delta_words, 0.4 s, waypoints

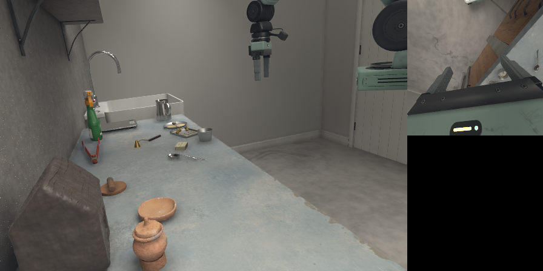R 215 85 1032, 0 100 0, -46 0 -89, 110. Camera 316, -3 28 96, 100 9 0

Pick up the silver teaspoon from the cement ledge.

R left 6 down 3 near 4 tipaway 0 close 40
